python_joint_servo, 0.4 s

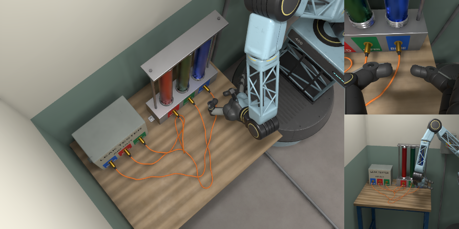R joints 23 47 39 127 102 -78 84, 528 -115 92, -8 -74 -67, -99 12 -1, 32, tips 0 -29 158, 30 122 159, 0 26 160, -30 125 157. Torso joints 473. Base. Camera 995 122 1448, -19 -22 -96, -75 66 0
arm.servo_j([0.396, 0.825, 0.675, 2.220, 1.786, -1.353, 1.464])
arm.gripper.move(0.032)
arm.move_thumb(0.000, -0.029, 0.158)
arm.move_index(0.030, 0.122, 0.159)
arm.move_middle(0.000, 0.026, 0.160)
arm.move_ring(-0.030, 0.125, 0.157)
torso.move(0.473)
base.move(0.000, 0.000, 0.000)

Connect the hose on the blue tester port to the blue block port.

arm.servo_j([0.290, 0.775, 0.730, 2.175, 1.935, -1.478, 1.444])
arm.move_index(0.030, 0.126, 0.156)
arm.move_middle(0.000, 0.027, 0.161)
base.move(0.000, 0.000, -0.001)
